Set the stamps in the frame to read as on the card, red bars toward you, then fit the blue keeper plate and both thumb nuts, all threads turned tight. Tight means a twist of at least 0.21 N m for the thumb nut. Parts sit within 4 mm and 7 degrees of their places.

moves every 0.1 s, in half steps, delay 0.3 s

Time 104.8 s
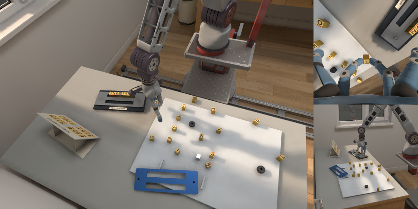C554 R482666371501600500454500589126t518402631i518604628m482515649r482486649e524536420

R404500545500526500500
R404502545500526502500
R403500543500526502500
R404500545500528502500
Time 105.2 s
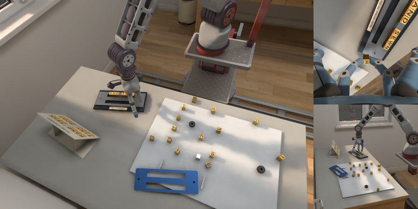C554 R461666379500600500472500596126t518402631i518604628m482515649r482486649e513540424

R404500545500528502500
R405500543500526502500
R411502540500524500500
R426514533500520500500
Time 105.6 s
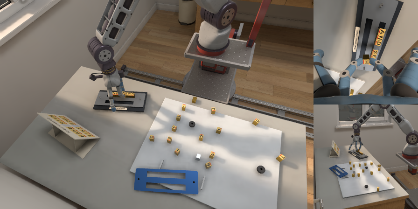C554 R438666390500600500494500600126t518402631i518604628m482515649r482486649e500547429

R447526524500514502500
R474530512500508502500
R491524505
R500514500
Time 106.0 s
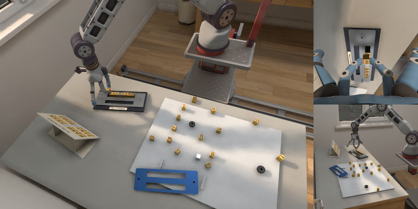C554 R422667397500600500508500600126t518402631i518604628m482515649r482486649e492553432

hold
hold
hold
R500500500
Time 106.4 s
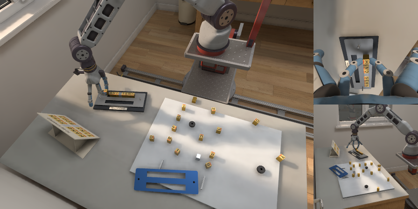C554 R418673398500600500512500599126t518402631i518604628m482515649r482486649e489557432

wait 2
R502500500
R506504501498498500500
R510506500
R508504501498500498500
R504504499
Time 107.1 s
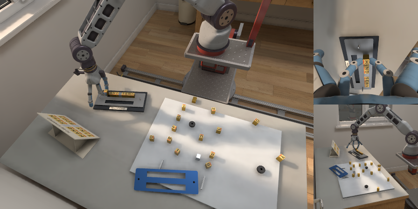C554 R419673398499600500512500599126t518402631i518604628m482515649r482486649e489557432

R502504500
R502504500
R500506500
R500510500
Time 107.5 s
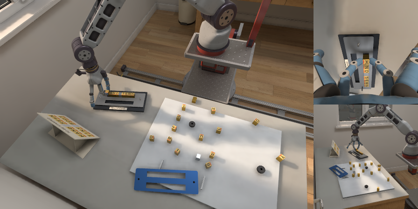C554 R420674398500600498512502599126t518402631i518604628m482515649r482486649e489556432

R500512500
R500510500
R500508500
hold
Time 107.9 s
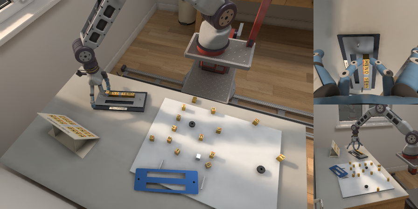C554 R420675398500600498511502599126t518402631i518604628m482515649r482486649e489557432

hold
hold
Rm500503500r500495500
Rm500504500r500492500
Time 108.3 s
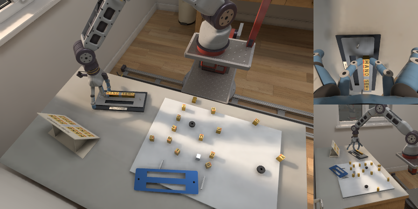C554 R420677398500600498511502599126t518402631i518604628m482515649r482486649e488558431

Rm500505500r500490500
Rm500503500r500494500
Rm500501499r500500499
Rm500500498r500503498
hold
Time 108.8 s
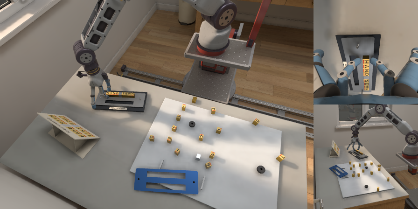C554 R420677398500600498511502599126t518402631i518604628m482519649r482477649e488557431

Rr500502498
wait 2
R500486500
R504472499500496500500
R517454493500484500500
R536450484500468500500
R561462473500446500500
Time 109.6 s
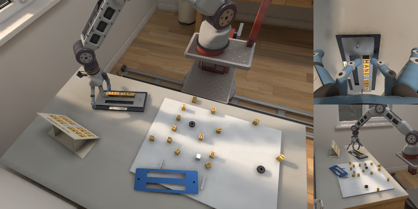C554 R420676398500600498511502599126t518402631i518604628m482519647r482481647e489557432

R582486465500428500500
R594498464500418498500
R598500465500416498500
R600500465500418500500
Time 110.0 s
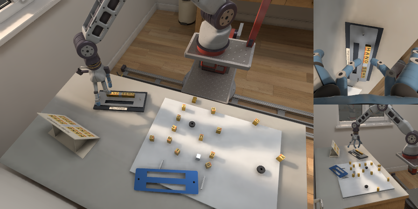C554 R428667395500600498489502599126t518402631i518604628m482519647r482481647e496550432

R600500465500418500500
R600498467502418498500
R602500468502416498500
R605500470500416498500
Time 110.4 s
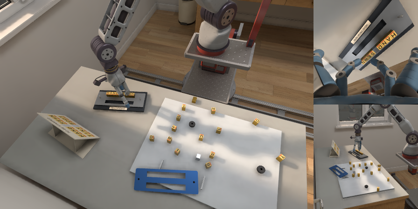C554 R448667388500600499435501576126t518402631i518604628m482519647r482481647e506542428

R605500472498418498500
R603498474498418498500
R604498476500418500500
R604500478500418500500
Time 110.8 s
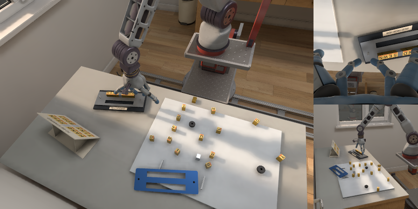C554 R470667381501600500403500525126t518402631i518604628m482519647r482481647e518537425

R604500480500418498500
R603500482500418498500
R601500483500418498500
R597500485500418498500
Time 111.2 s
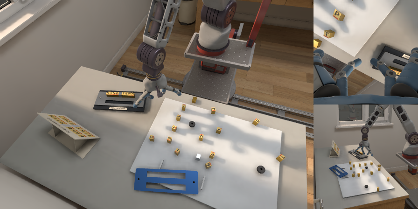C554 R494667376500600500409500459126t518402631i518604628m482519647r482481647e532531423

R591502486500424498500
R573514489500440498500
R549526493500458498500
R526530498500478498500
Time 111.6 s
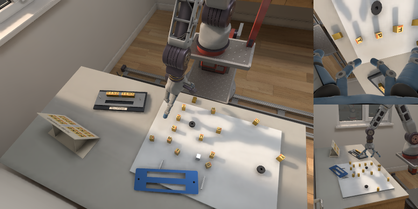C554 R515667373500600500448500415126t518402631i518604628m482519647r482481647e542528422

R508524501500492500500
R500516500
R500506500
hold
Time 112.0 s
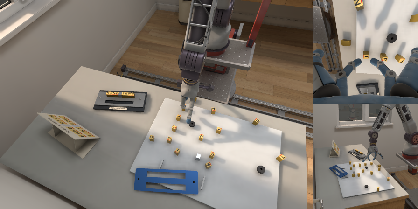C554 R524671372500600500472500404126t518402631i518604628m482519647r482481647e544530419

hold
hold
R498506500
R496512499
R496518499
